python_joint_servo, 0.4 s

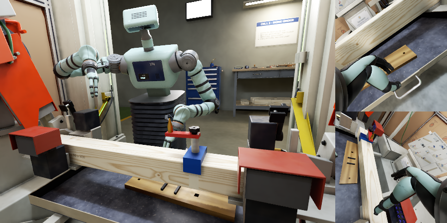R joints 82 67 -44 129 92 -90 70, 526 -112 798, -1 0 -100, 82 58 -1, 81, tips 13 -10 103, 18 89 104, 3 90 105. L joints 5 27 -19 123 34 -71 52, 401 168 496, -10 -25 -96, -99 8 9, 36, tips 13 -19 104, 18 -68 105, 3 -68 105. Torso joints 63. Base. Camera 1165 414 870, -93 -29 -21, -28 96 -4
right.servo_j([1.423, 1.162, -0.774, 2.245, 1.603, -1.575, 1.225])
right.gripper.move(0.081)
right.move_thumb(0.013, -0.010, 0.103)
right.move_index(0.018, 0.089, 0.104)
right.move_middle(0.003, 0.090, 0.105)
left.servo_j([0.082, 0.478, -0.323, 2.148, 0.588, -1.236, 0.907])
left.gripper.move(0.036)
left.move_thumb(0.013, -0.019, 0.104)
left.move_index(0.018, -0.068, 0.105)
left.move_middle(0.003, -0.068, 0.105)
torso.move(0.063)
base.move(0.000, 0.000, 0.000)

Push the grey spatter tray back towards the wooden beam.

left.servo_j([0.072, 0.484, -0.316, 2.186, 0.606, -1.271, 0.922])
left.gripper.move(0.060)
left.move_thumb(0.012, -0.003, 0.105)
left.move_index(0.018, -0.076, 0.105)
left.move_middle(0.004, -0.076, 0.105)
